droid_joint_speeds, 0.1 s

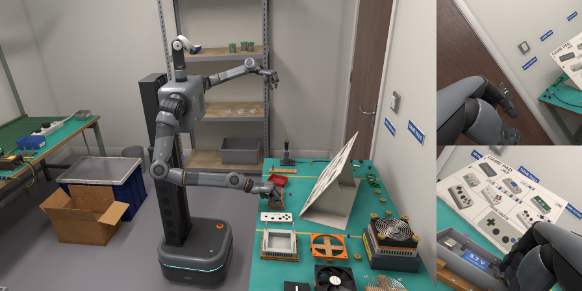R joints -12 34 -13 101 -6 -16 41, 565 -331 37, 52 7 -85, 86 1 52, 0, tips 23 44 81, 24 49 124, 6 44 75, -13 40 67. L joints -24 71 37 103 -72 52 151, 496 423 356, 37 -22 -90, -86 27 -42, 7, tips 16 -29 124, 25 -63 125, 6 -44 75, -13 -40 67. Torso joints 692. Base. Camera 647 -1534 910, -24 87 -44, 97 23 -8

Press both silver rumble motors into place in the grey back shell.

[-0.17, 0.09, 0.07, 0.16, 0.04, 0.02, 0.02, 1.00, 0.000, 0.000, 0.000, 0.000, 0.000, 0.000, 0.000, 0.000, 0.000, 0.000, 0.000, 0.000, -0.03, -0.03, 0.04, 0.03, 0.00, 0.01, 0.00, 0.92, 0.000, 0.000, 0.000, 0.000, 0.000, 0.000, 0.000, 0.000, 0.000, 0.000, 0.000, 0.000, 0.002, 0.000, 0.000, 0.00]
